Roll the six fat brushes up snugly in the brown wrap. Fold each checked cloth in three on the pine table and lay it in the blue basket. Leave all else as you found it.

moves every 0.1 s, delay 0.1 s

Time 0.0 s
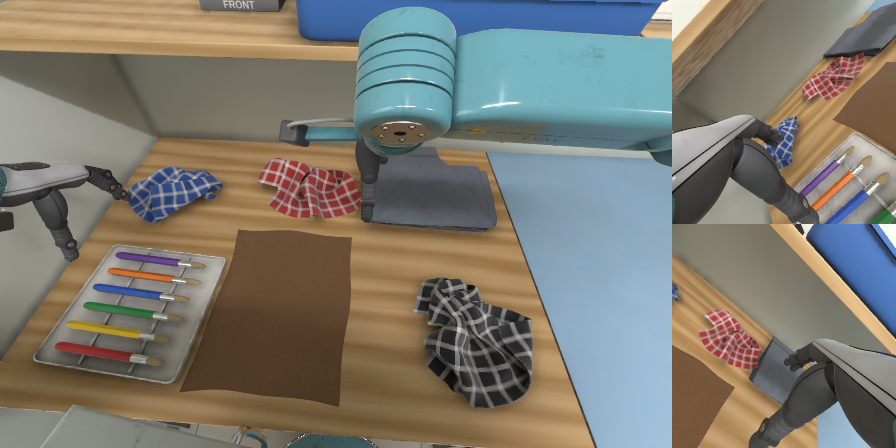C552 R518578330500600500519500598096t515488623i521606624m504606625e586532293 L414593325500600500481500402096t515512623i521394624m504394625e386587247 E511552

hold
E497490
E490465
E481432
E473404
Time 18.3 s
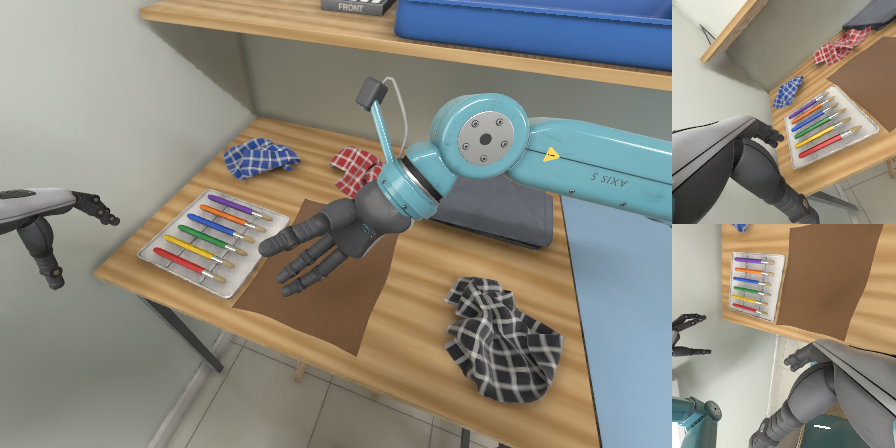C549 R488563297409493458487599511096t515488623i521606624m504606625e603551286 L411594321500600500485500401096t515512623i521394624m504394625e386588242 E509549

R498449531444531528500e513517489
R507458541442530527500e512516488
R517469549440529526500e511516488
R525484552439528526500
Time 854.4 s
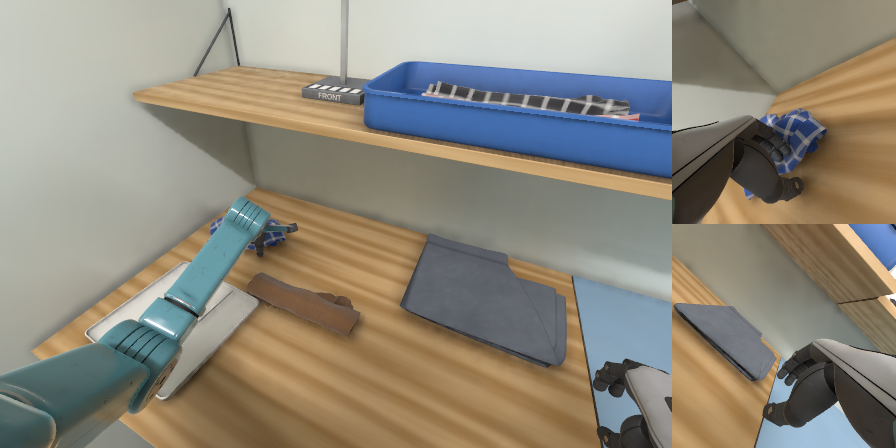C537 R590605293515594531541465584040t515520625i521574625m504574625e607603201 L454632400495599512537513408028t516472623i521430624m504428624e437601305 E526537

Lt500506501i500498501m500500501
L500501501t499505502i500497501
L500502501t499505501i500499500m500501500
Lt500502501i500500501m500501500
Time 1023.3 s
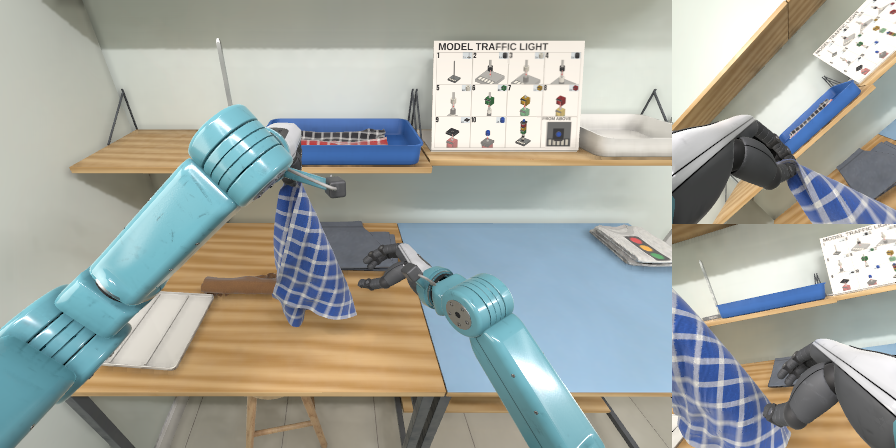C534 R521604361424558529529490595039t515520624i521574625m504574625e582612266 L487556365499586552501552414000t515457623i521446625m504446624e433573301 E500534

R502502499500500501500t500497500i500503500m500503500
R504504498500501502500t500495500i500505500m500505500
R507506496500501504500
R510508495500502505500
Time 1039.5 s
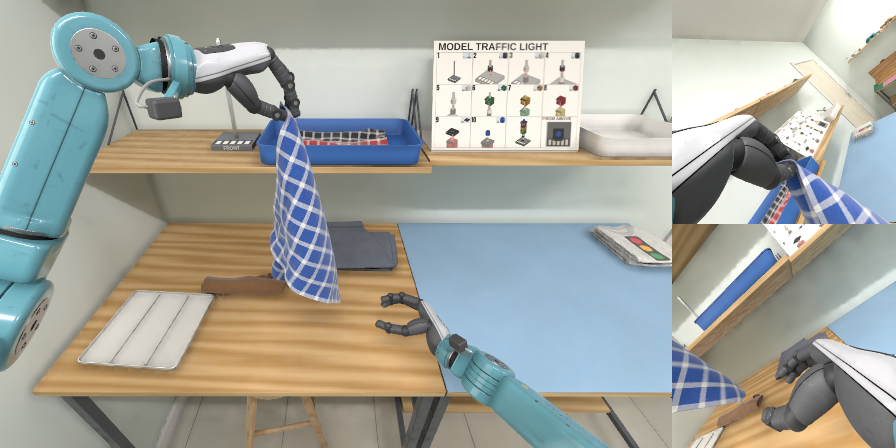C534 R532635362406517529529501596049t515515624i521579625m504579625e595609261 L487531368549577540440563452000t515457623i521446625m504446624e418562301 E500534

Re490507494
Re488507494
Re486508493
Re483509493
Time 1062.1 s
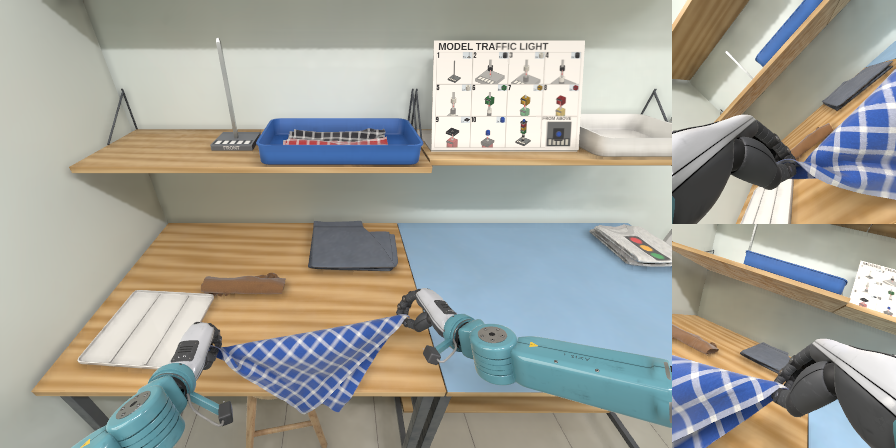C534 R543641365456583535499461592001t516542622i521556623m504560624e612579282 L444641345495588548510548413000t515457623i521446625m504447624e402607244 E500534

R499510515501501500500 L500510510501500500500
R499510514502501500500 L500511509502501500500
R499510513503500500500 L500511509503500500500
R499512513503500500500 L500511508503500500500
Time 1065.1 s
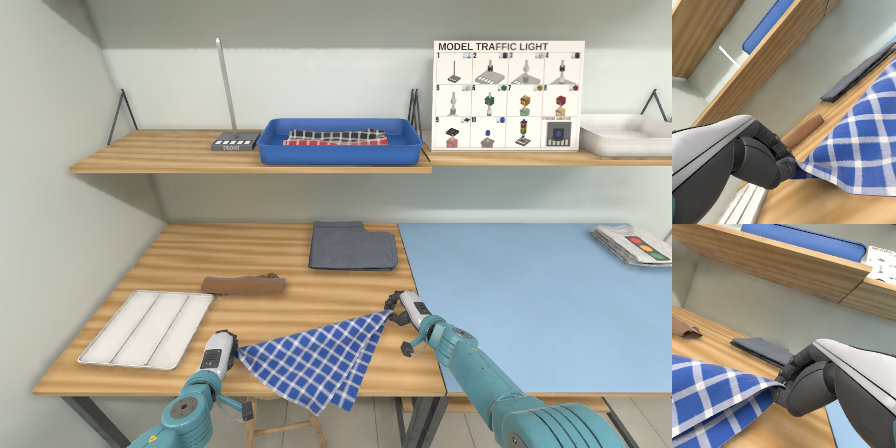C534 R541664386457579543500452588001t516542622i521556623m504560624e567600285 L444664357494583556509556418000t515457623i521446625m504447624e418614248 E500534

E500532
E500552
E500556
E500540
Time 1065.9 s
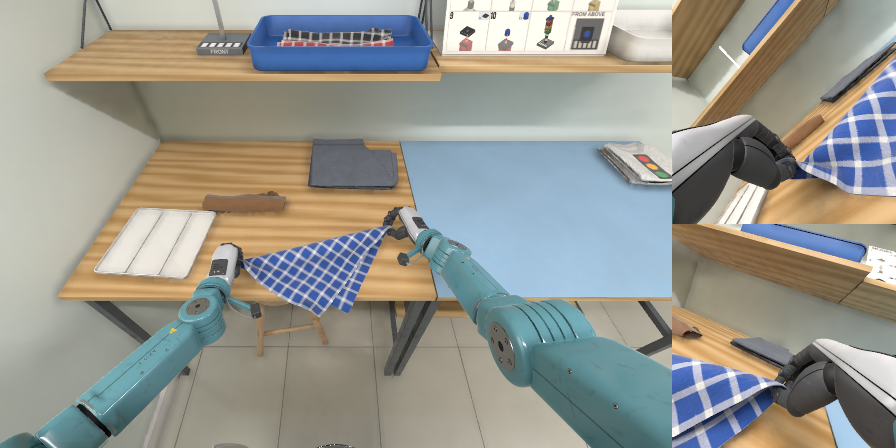C549 R541659388457579543500452588001t516542622i521556623m504560624e567595287 L444659360494583556509556418000t515457623i521446625m504447624e418610251 E500549

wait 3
R500499501e502504498 L500499500
Re506512493 Le496503501
R501500500e511519489 Le494506501
Re515521489 Le493508501
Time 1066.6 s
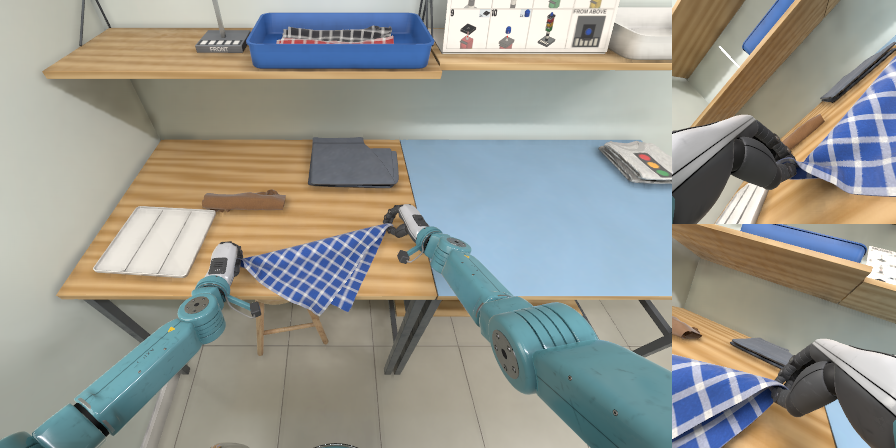C549 R541657388457579543500452588001t516542622i521556623m504560624e569598284 L444657359494583556509556418000t515457623i521446625m504447624e416609250 E500549

Re518519492 Le493509501
Re521516495 Le493510501
Re522511498 Le494509501
Re519506501 L500500500e495507501
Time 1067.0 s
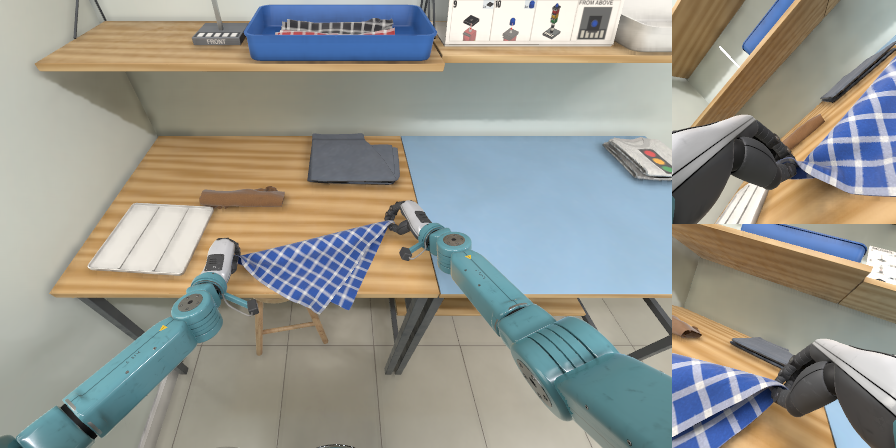C549 R541652386457579543500452588001t516542622i521556623m504560624e577599280 L444652358494583556509556418000t515457623i521446625m504447624e414608249 E500549

R500500500e514502502 Le497505501
Re507500502
hold
R500499500
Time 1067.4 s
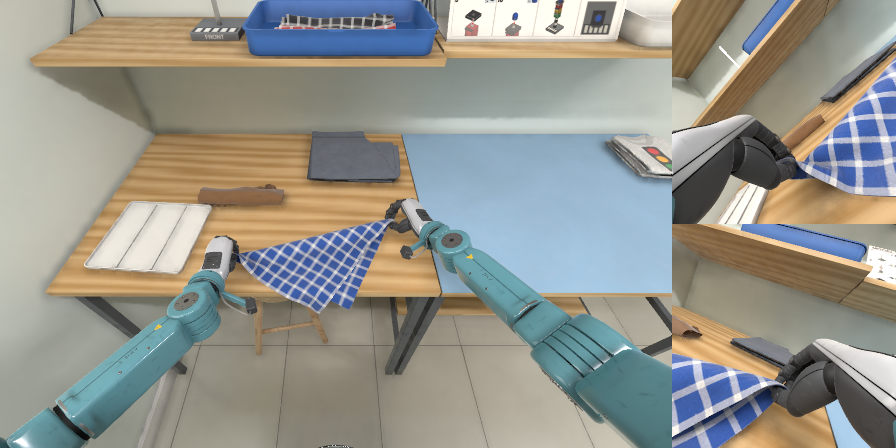C549 R541651386457579543500452588001t516542622i521556623m504560624e581598280 L444650357494583556509556418000t515457623i521446625m504447624e413608249 E500549

hold
hold
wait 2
L500500501
R500500501 L500501502
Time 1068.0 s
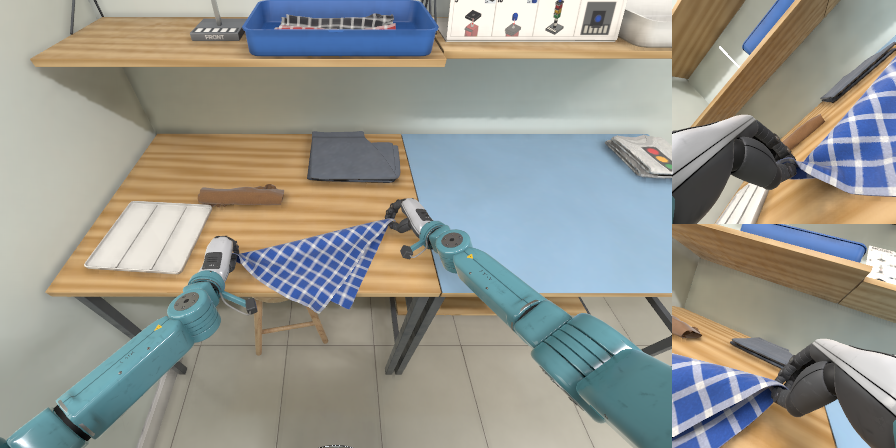C549 R541651386457579543500452588001t516542622i521556623m504560624e581598281 L444651358494583556509556418000t515457623i521446625m504447624e413608249 E500549

R500500503500499500500 L500501503
R500500505 L500501504
R500501505 L500500505
R500501506 L501500506
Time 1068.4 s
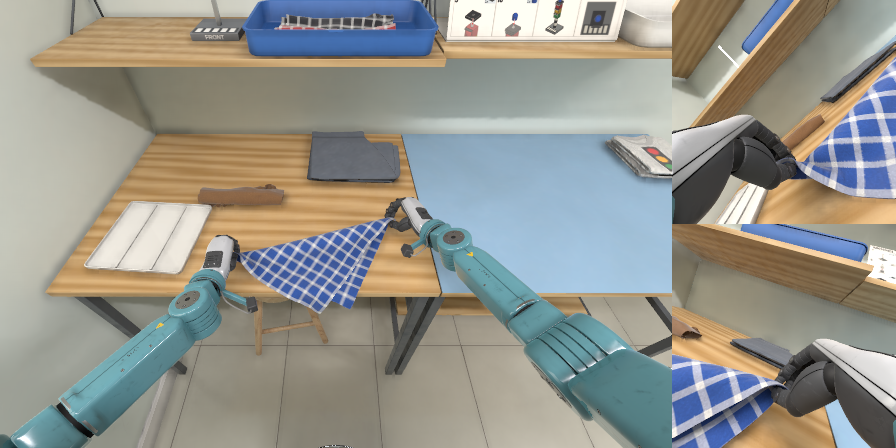C549 R541651388456579543499452588001t516542622i521556623m504560624e577598281 L444651359494583556509556418000t515457623i521446625m504447624e414608250 E500549

R499501506 L501501506
R499501506 L500501505
R500500505 L500501505
R500500504 L501500505
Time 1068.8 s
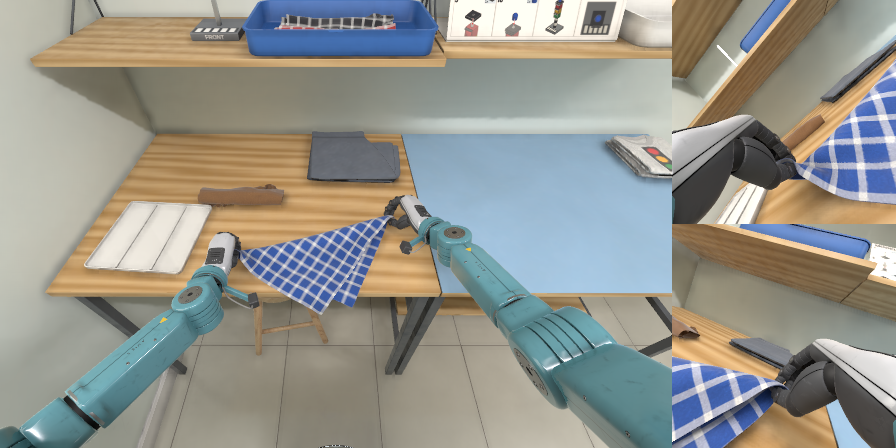C549 R541651390456579543499452588001t516542622i521556623m504560624e573597284 L444651361494583556509556418000t515457623i521446625m504447624e415608252 E500549

R500501503 L501500503
R500501503 L500500502
hold
R500500500
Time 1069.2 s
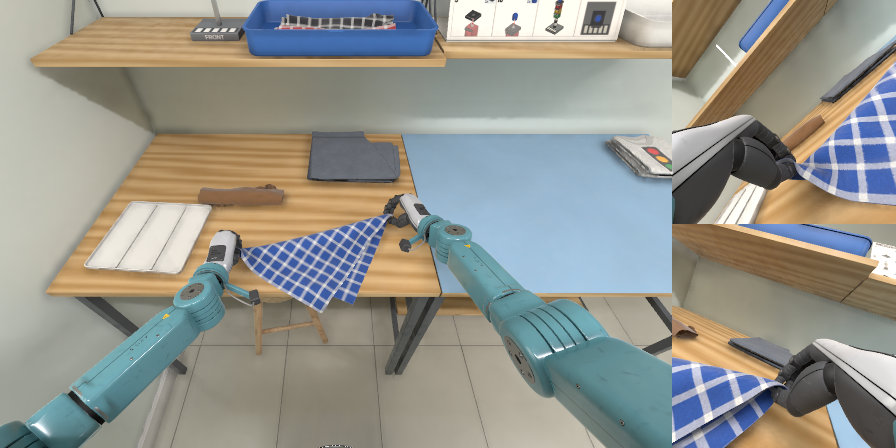C549 R541651391456579543499452588001t516542622i521556623m504560624e571596286 L444651363494583556509556418000t515457623i521446625m504447624e415608253 E500549

hold
hold
hold
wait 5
Re502502500
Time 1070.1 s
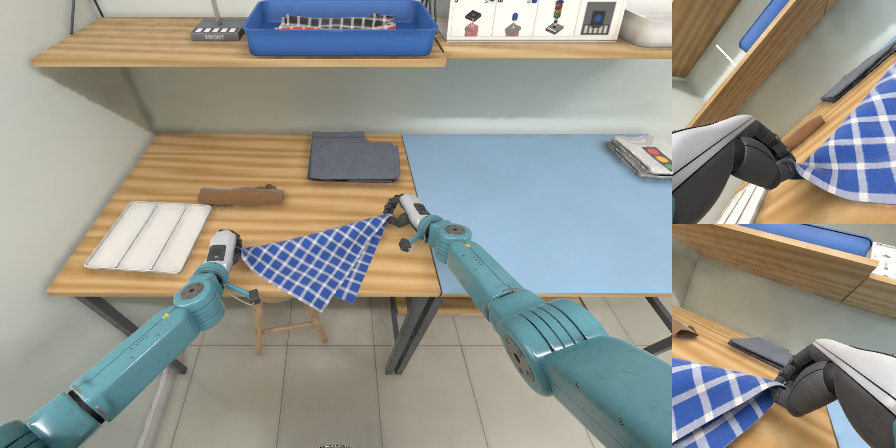C549 R541651391456579543499452588001t516542622i521556623m504560624e571596285 L444651363494583556509556418000t515457623i521446625m504447624e415608253 E500549

hold
Re503503499
hold
Re504504499
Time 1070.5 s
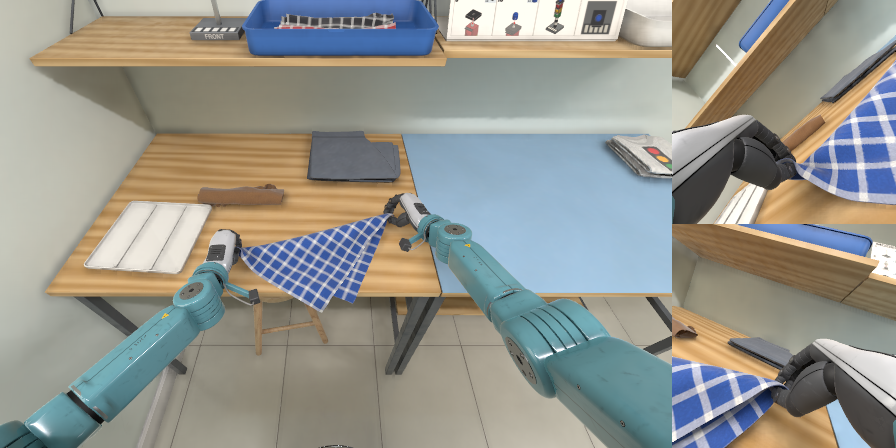C549 R541651391456579543499452588001t516542622i521556623m504560624e572596285 L444651362494583556509556418000t515457623i521446625m504447624e415608253 E500549

R500499501
Re505504499
hold
Re506504499
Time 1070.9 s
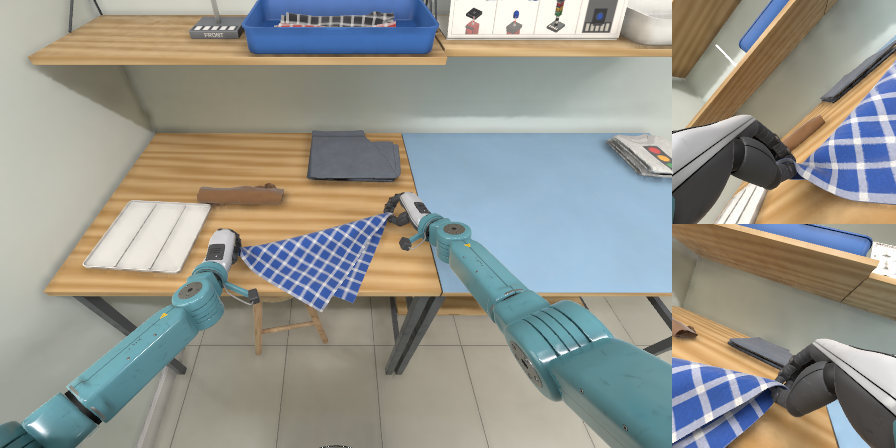C549 R541649391456579543499452588001t516542622i521556623m504560624e574597284 L444650362494583556509556418000t515457623i521446625m504447624e414608253 E500549

R500499500
Re507504499
hold
Re508503500
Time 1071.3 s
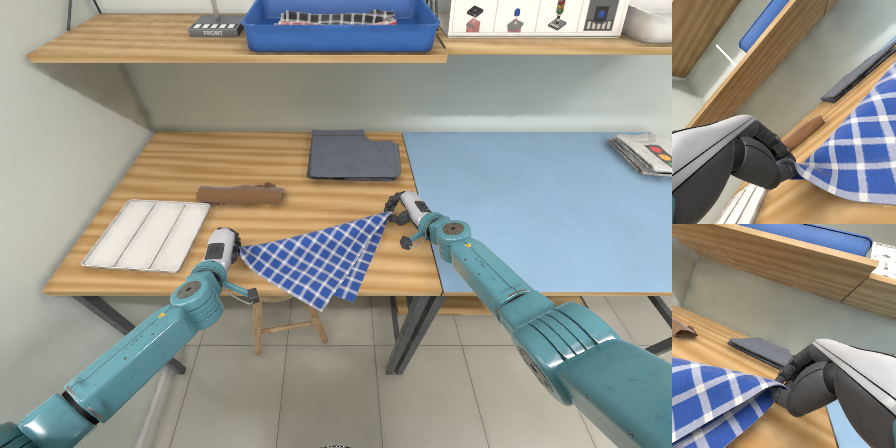C549 R541648390456579543499452588001t516542622i521556623m504560624e576597284 L444648362494583556509556418000t515457623i521446625m504447624e414607252 E500549

Re509502501
Re509502501
Re509501502
Re510500502
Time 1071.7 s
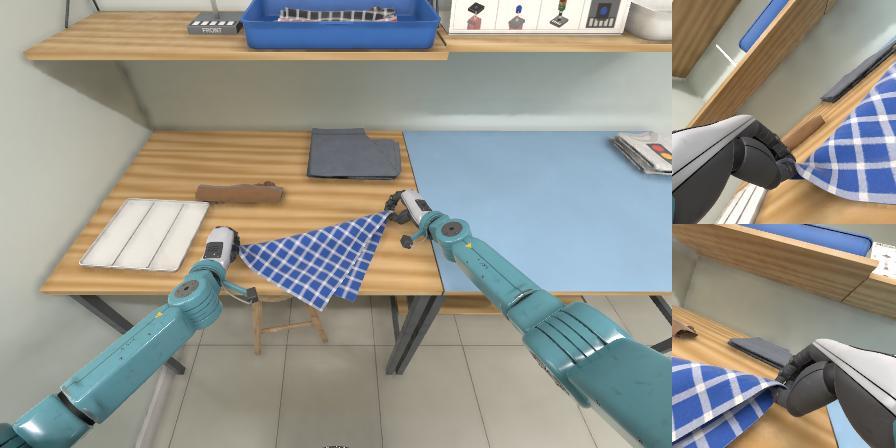C549 R541647390456579543499452588001t516542622i521556623m504560624e580596284 L444647361494583556509556418000t515457623i521446625m504447624e413607252 E500549

Re511498504
Re512495506
R500500500500499500500e513492508
R499499500e514489510
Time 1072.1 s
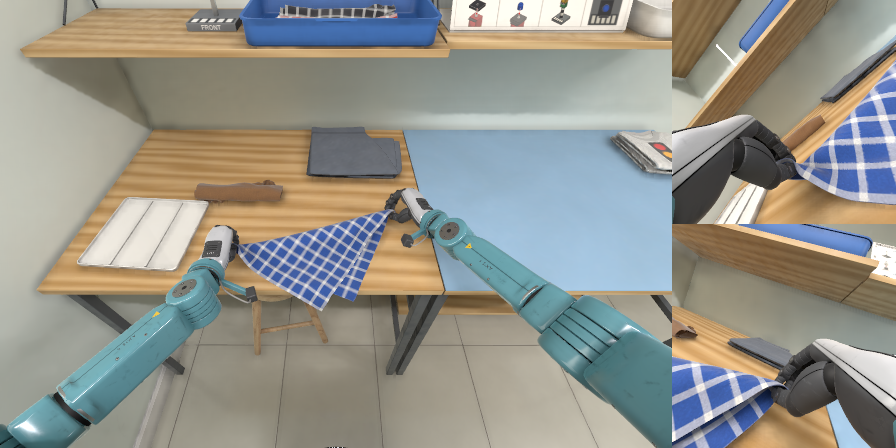C549 R541645389456579543499452588001t516542622i521556623m504560624e585592285 L444645361494583556509556418000t515457623i521446625m504447624e412607252 E500549

R500500500e513489509
R501500500e510492507
Re507496505
hold
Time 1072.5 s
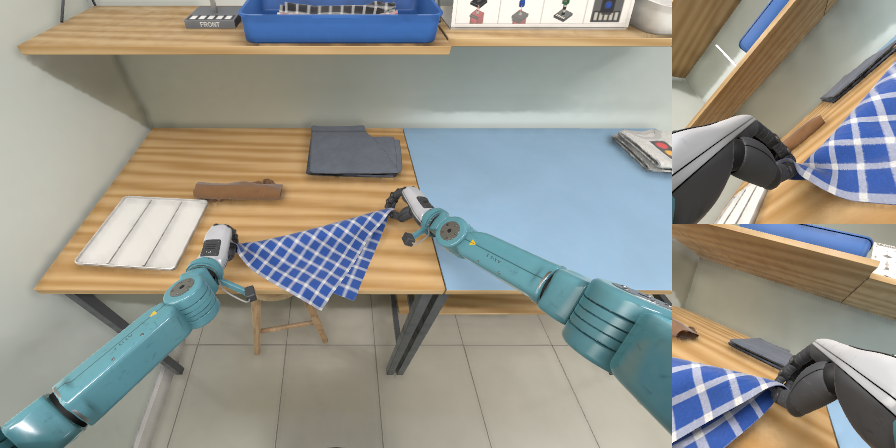C549 R541643389456579543499452588001t516542622i521556623m504560624e589587288 L444643360494583556509556418000t515457623i521446625m504447624e411606251 E500549

Re505498503
hold
Re506498504
hold
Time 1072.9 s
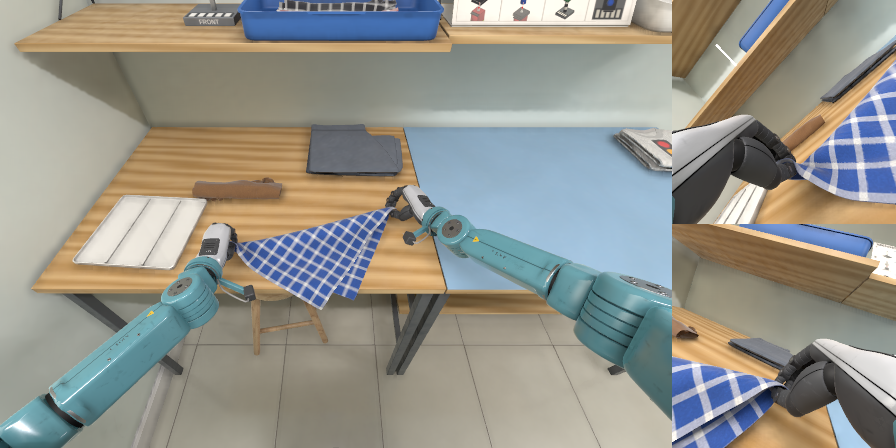C549 R541642388456579543499452588001t516542622i521556623m504560624e591585289 L444642360494583556509556418000t515457623i521446625m504447624e410606251 E500549

hold
Re504498503 Le498502501
hold
R501501500
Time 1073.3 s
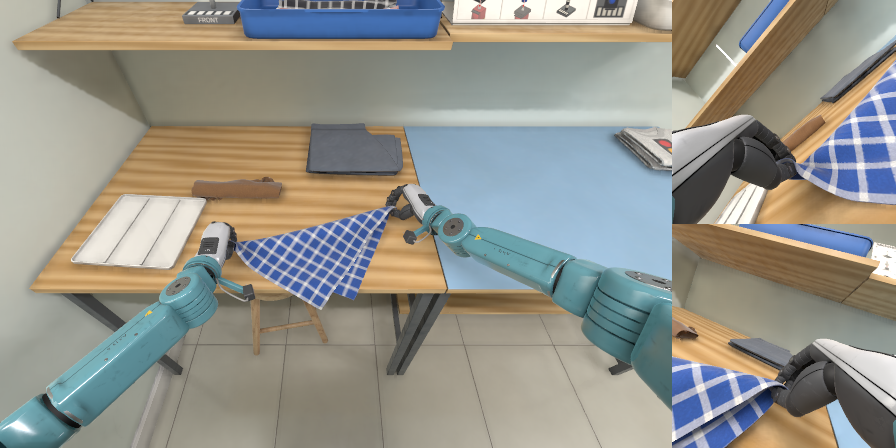C549 R541641388456579543499452588001t516542622i521556623m504560624e593583290 L444641359494583556509556418000t515457623i521446625m504447624e410606251 E500549

Re503499502 Le498502501
hold
hold
hold
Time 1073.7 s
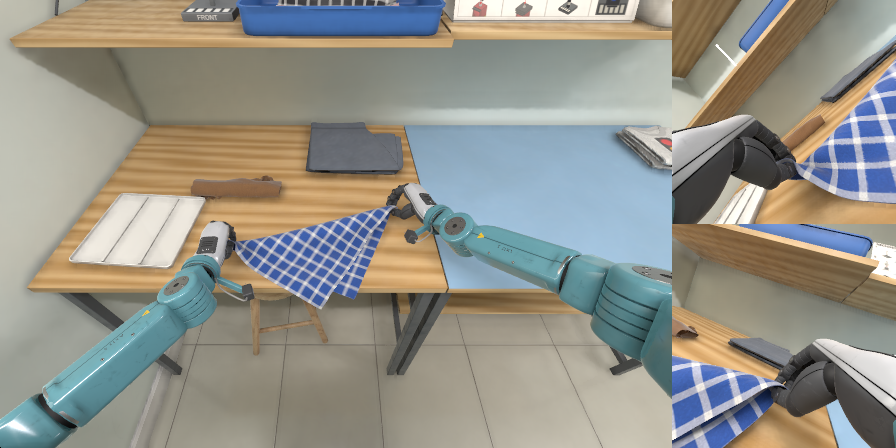C549 R541640387456579543499452588001t516542622i521556623m504560624e594582290 L444640359494583556509556418000t515457623i521446625m504447624e409605251 E500549

Re503499502 Le499502501
hold
hold
hold
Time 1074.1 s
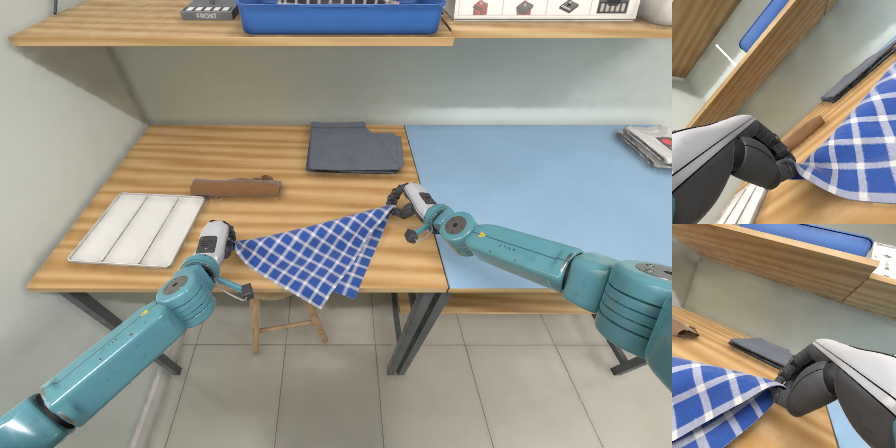C549 R541639387456579543499452588001t516542622i521556623m504560624e594581290 L444639359494583556509556418000t515457623i521446625m504447624e409605251 E500549

hold
L500501500
hold
hold
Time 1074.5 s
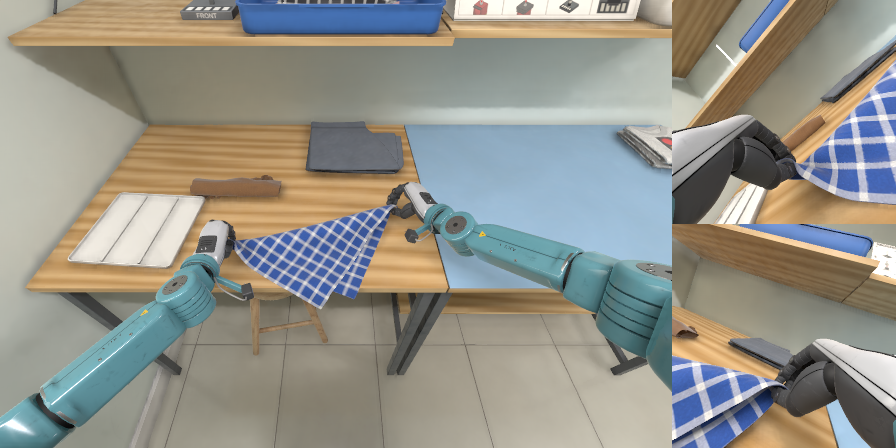C549 R541639387456579543499452588001t516542622i521556623m504560624e594581290 L444639359494583556509556418000t515457623i521446625m504447624e409605251 E500549

hold
R500501500
R500502500
R500504499500501500500
R500505499e499508497
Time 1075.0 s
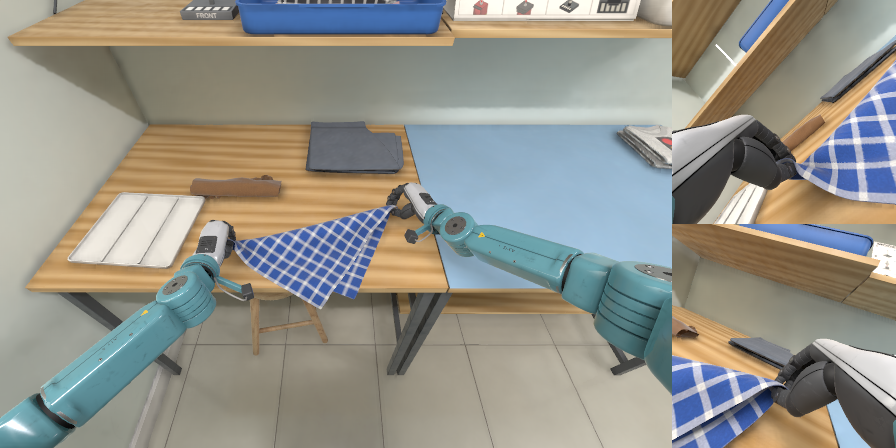C549 R541640387456579543499452588001t516542622i521556623m504560624e594582290 L444639359494583556509556418000t515457623i521446625m504447624e409605251 E500549

R500506499
R500506500
R500505500
R499506499
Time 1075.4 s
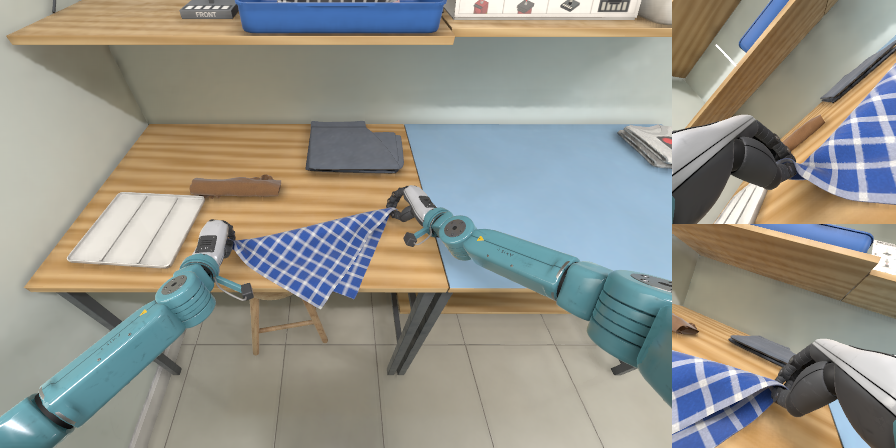C549 R541642387456579543499452588001t516542622i521556623m504560624e593585288 L444639359494583556509556418000t515457623i521446625m504447624e408605251 E500549

R499506499500501500500
R500505499
R500504499
hold
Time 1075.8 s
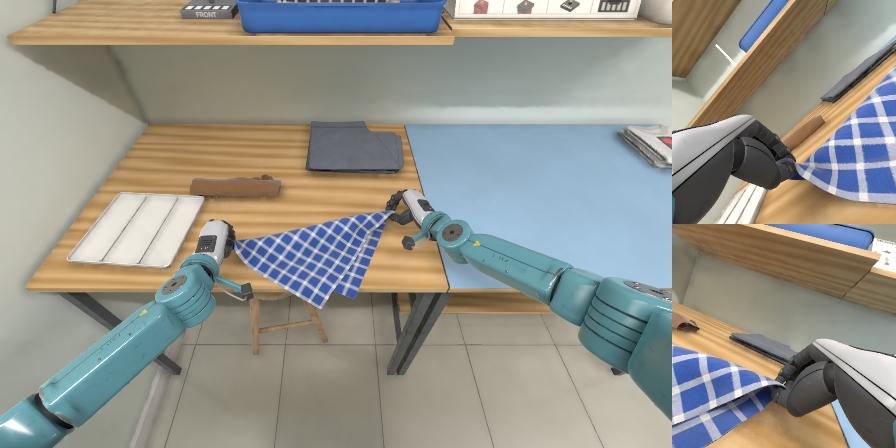C549 R541644386457579543500452588001t516542622i521556623m504560624e591587287 L444639359494583556509556418000t515457623i521446625m504447624e408605251 E500549

R500500500
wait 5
R499500500
hold
hold
hold
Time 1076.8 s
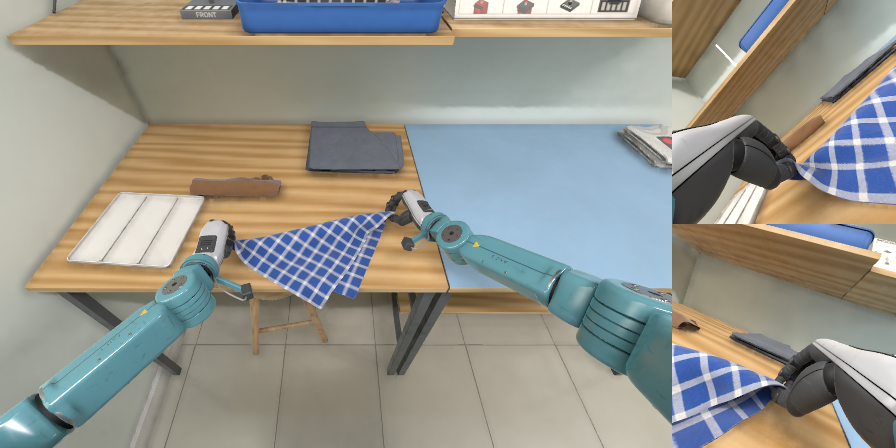C549 R541644386457579543500452588001t516542622i521556624m504560624e591587287 L444639359494583556509556418000t515457623i521446625m504447624e408605251 E500549

hold
Ri500497500
Rt499497501i500501501m500502501
Rt499489502i500507501m500506501
Rt499485502i500511501m500507501
Rt499488502
Rm500503501
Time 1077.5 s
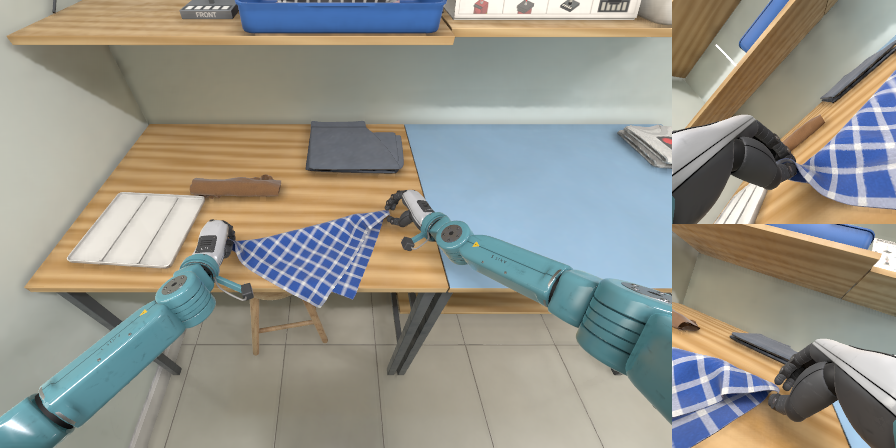C549 R541644386457579543500452588023t515528624i521566625m504567625e591587287 L444639359494583556509556418000t515457623i521446625m504447624e408605251 E500549

hold
hold
Rt500497500i500503500m500503500
Rt500494500i500506500m500506500
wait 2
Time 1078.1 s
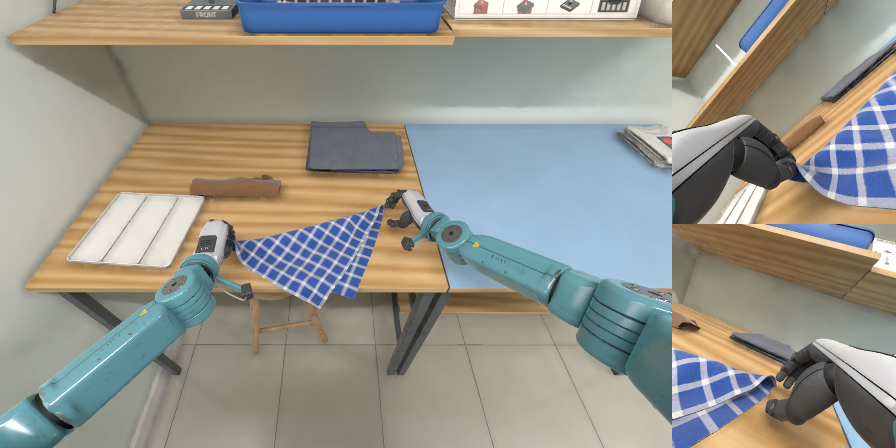C549 R541644386457579543500452588033t515523624i521571625m504571625e591587287 L444639359494583556509556418000t515457623i521446625m504447624e408605251 E500549

hold
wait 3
R504499500t501496500i500503500m500503500
R508497501t501493500i500506500m500506500
R511493501t500494500
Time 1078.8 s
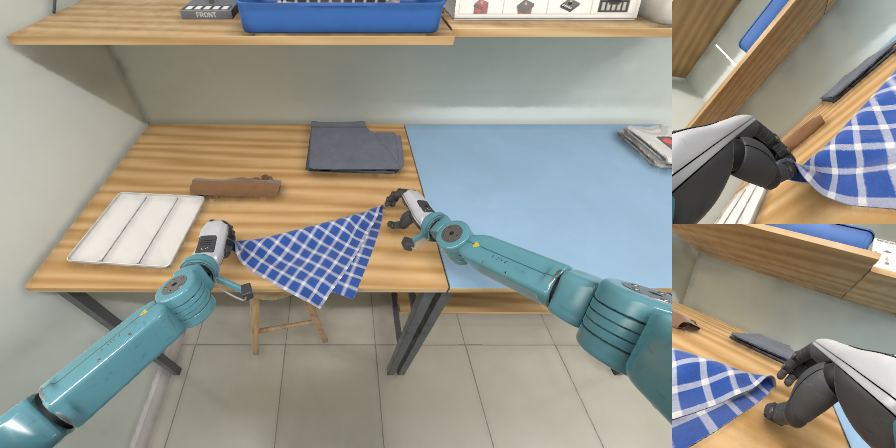C549 R542644386457579543500452588043t515518624i521576625m504576626e592587287 L444639359494583556509556418000t515457623i521446625m504447624e408605251 E500549

R514489501500500498500
R515485500501501497500
R513483497501502496500
R509482493502502495500
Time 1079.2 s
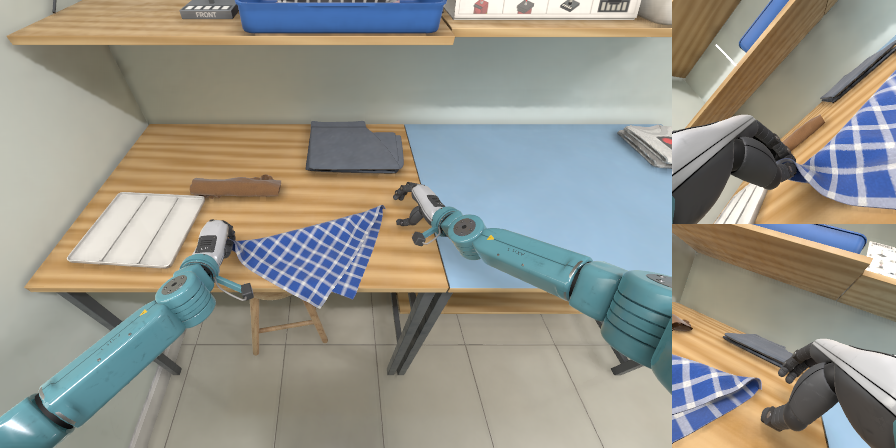C549 R548638386460580545500451587050t515514624i521579625m504579626e600579288 L444639359494583556509556418000t515457623i521446625m504447624e408605251 E500549

R505481490502502494500
R499483486503502494500
R495484484503502494500e513482501
R491485481503502495500e510486500
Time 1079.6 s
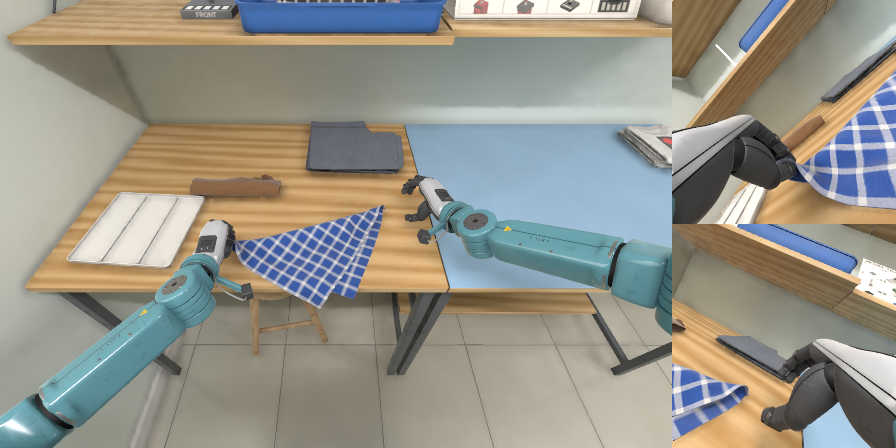C549 R549631382468581549498448585050t515514624i521579625m504579626e607571289 L444639359494583556509556418000t515457623i521446625m504447624e408605251 E500549

R488486480504501495500e508490499
R487487479504501495500
R487487480504501495500
R488487482504500496500
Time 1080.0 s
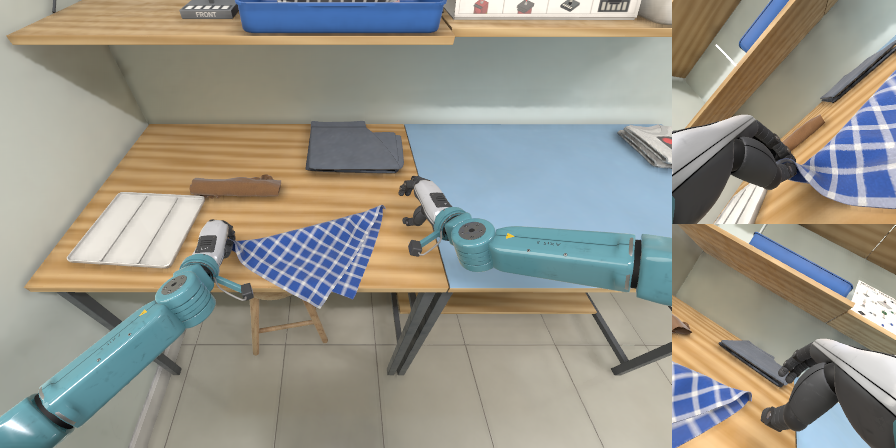C549 R544625373475580554496444582050t515514624i521579625m504579626e610567288 L444639359494583556509556418000t515457623i521446625m504447624e408605251 E500549

R490490484503500496500
R492493488502500497500
R495495492502500498500
R497497496
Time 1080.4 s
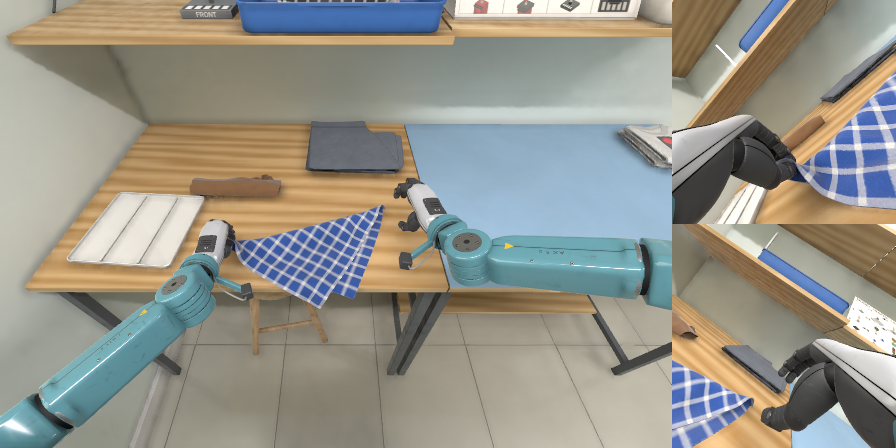C549 R541620367480579558493440580050t515514624i521579625m504579626e610567288 L444638359494583556509556418000t515457623i521446625m504447624e408605251 E500549

hold
hold
hold
hold
Re502514491
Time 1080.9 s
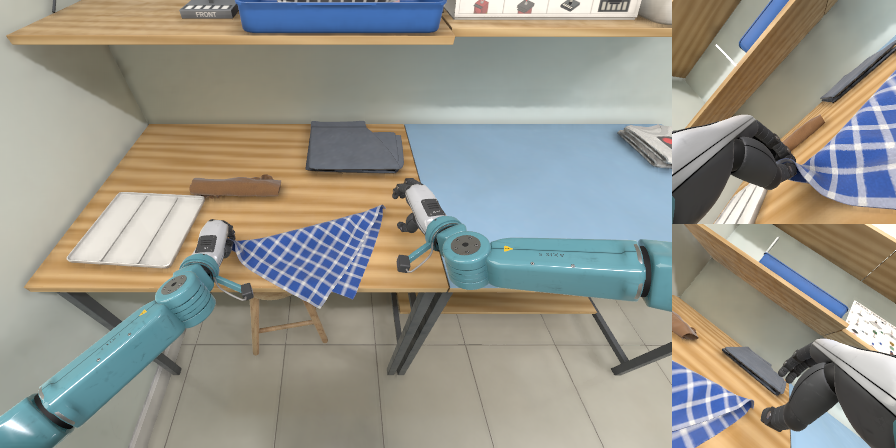C549 R540620366480579558493440579050t515514624i521579625m504579626e610567287 L444638359494583556509556418000t515457623i521446625m504447624e408605251 E500549

Re502525484
Re501527482
Re499526483
Re497526483
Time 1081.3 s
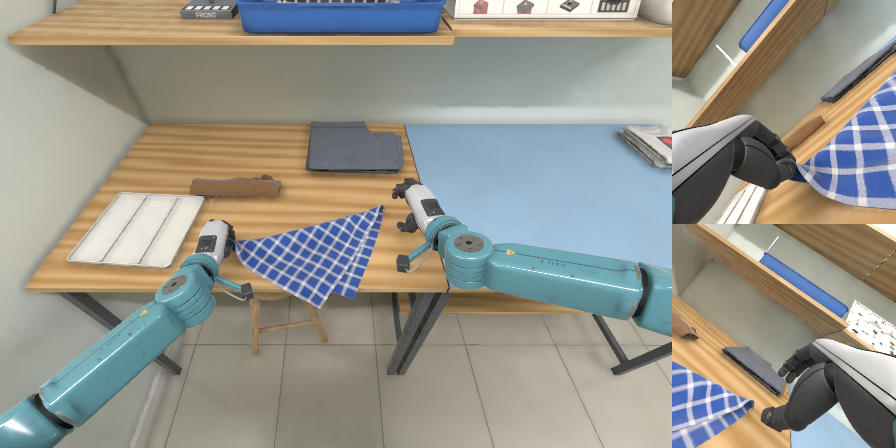C549 R540620367480579558493440580050t515514624i521579625m504579626e611578281 L444639359494583556509556418000t515457623i521446625m504447624e408605251 E500549

Re495526483
Re493525483
Re491525483
Re489525483
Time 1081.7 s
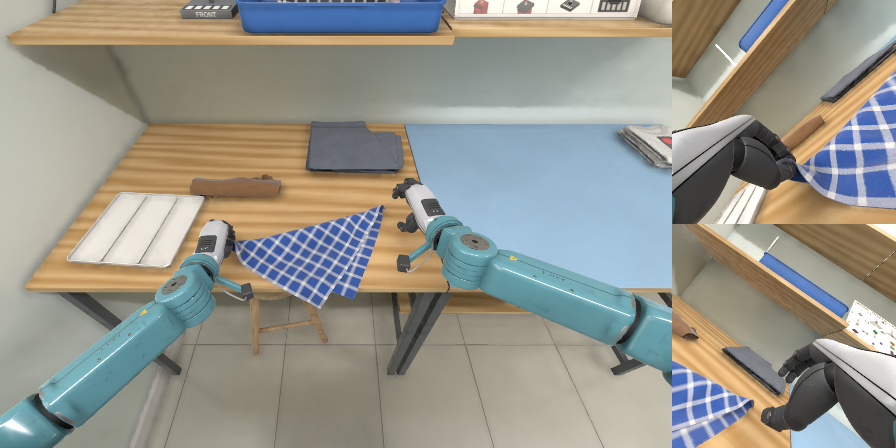C549 R540620366480579558493440580050t515514624i521579625m504579626e608588273 L444639359494583556509556418000t515457623i521446625m504447624e408605251 E500549

Re487524483
Re484523483
Re482523483
Re481521484
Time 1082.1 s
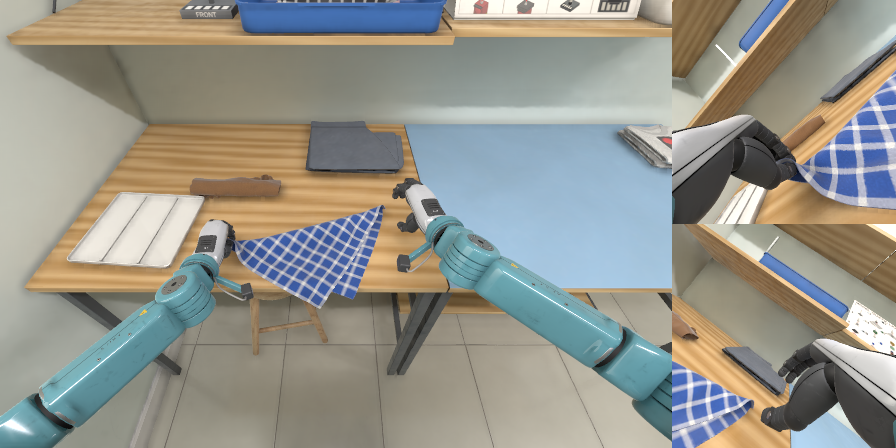C549 R540620367480579558493440580050t515514624i521579625m504579626e602598266 L444639359494583556509556418000t515457623i521446625m504447624e408605251 E500549

hold
hold
hold
R498500497501501500500i500501500
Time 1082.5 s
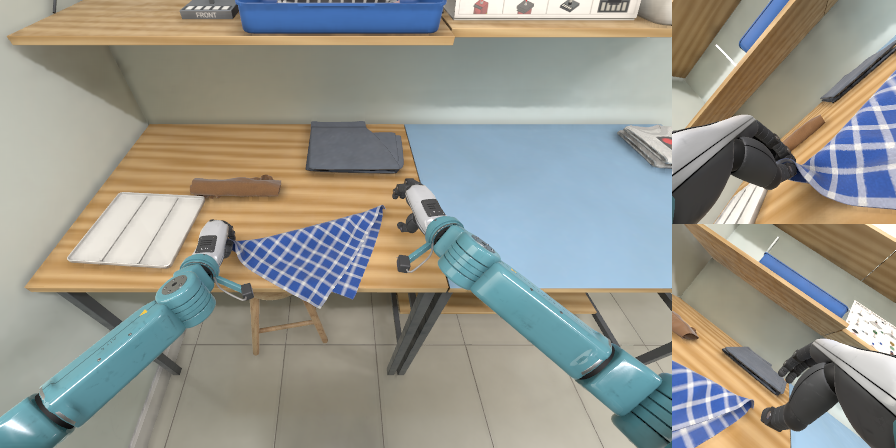C549 R540621366480579558493440580050t515514624i521579625m504579626e599601264 L444639359494583556509556418000t515457623i521446625m504447624e408605251 E500549

R495500492502501500500t500494500i500506500m500506500
R491500486503500499500t500492500i500508500m500508500
R489501482503500498500
R486502478504501498500
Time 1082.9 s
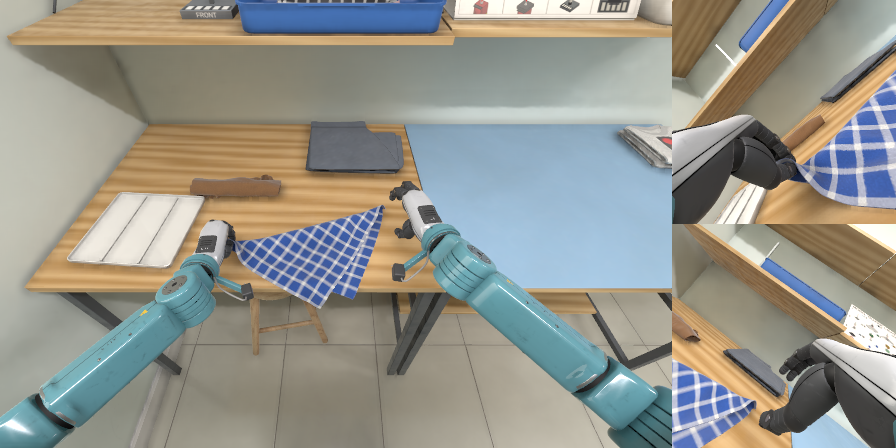C549 R537621361481577561492437577063t515508624i521586625m504586626e597604259 L444639359494583556509556418000t515457623i521446625m504447624e408605251 E500549

R484502475505501498500
R484501473505501498500
R484501474505501498500
R484502474505501498500
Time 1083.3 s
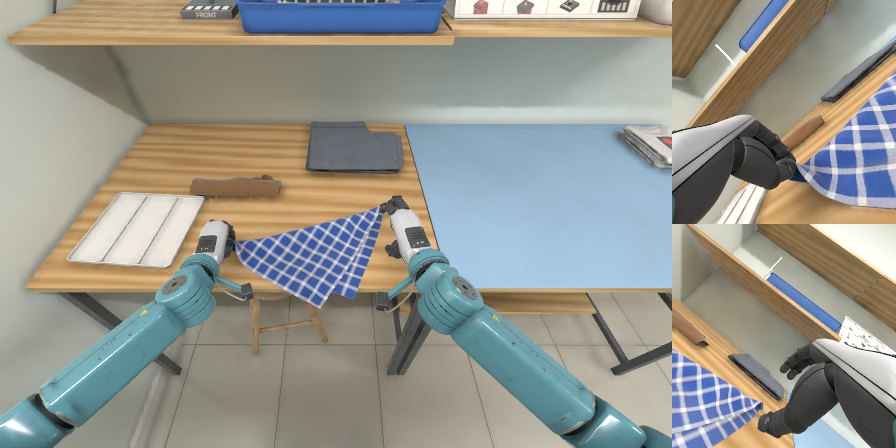C549 R531621351485573567492432573065t515507624i521587625m504587626e592610249 L444639359494583556509556418000t515457623i521446625m504447624e408605251 E500549

R484502474505501499500
R483502474505501499500
R483502474505501498500e488507478
R483503475505500498500
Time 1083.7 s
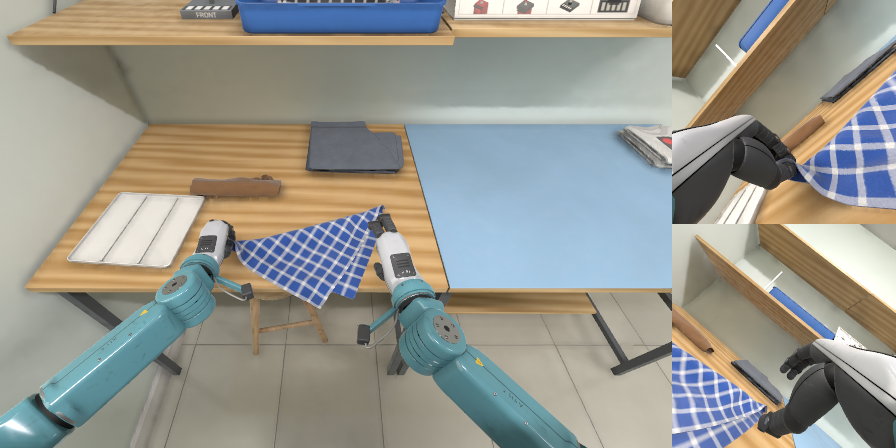C549 R524622339487568572491427568065t515507624i521587625m504587626e586614239 L444639359494583556509556418000t515457623i521446625m504447624e408605251 E500549

R483505476505500499500
R482507476506500500500
R482509477507499501500
R481510479508499501500
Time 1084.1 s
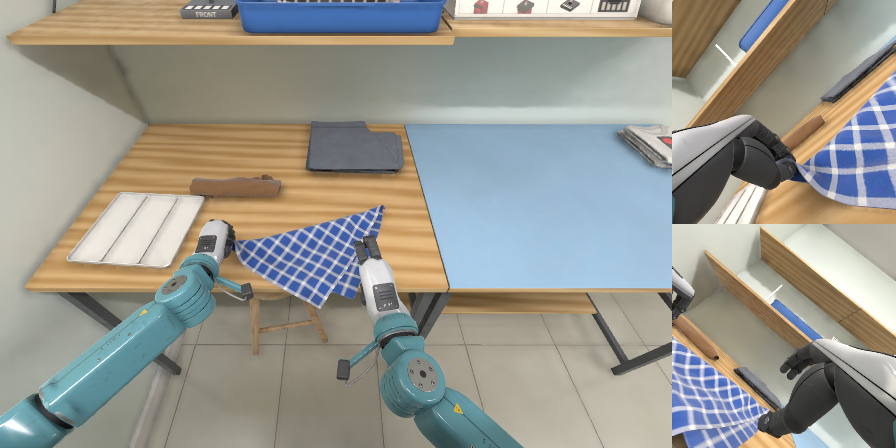C549 R515624328487560579491420560065t515507624i521587625m504587626e580616229 L444639359494583556509556418000t515457623i521446625m504447624e408605251 E500549

R481511479508499501500
R481511479508499501500
R481511479507498501500
R482510481507498501500
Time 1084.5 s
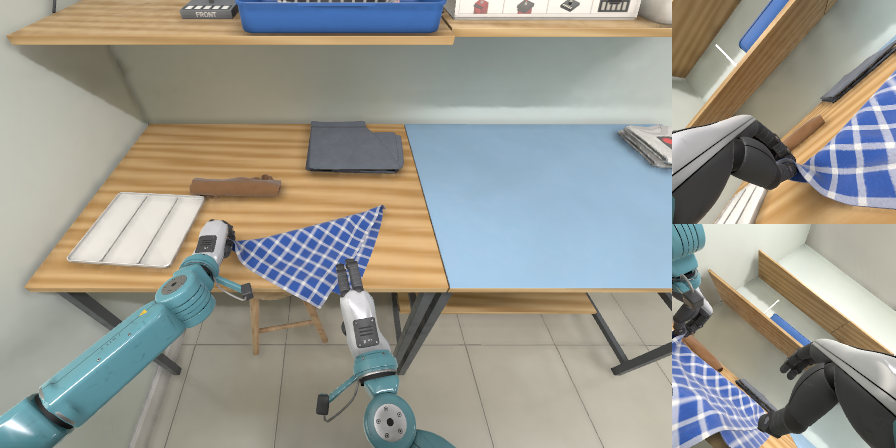C549 R508628320485552584491415551065t515507624i521587625m504587626e577616226 L444639359494583556509556418000t515457623i521446625m504447624e408605251 E500549

R485509484506499501500
R489507488504499501500
R492504492503499501500
hold
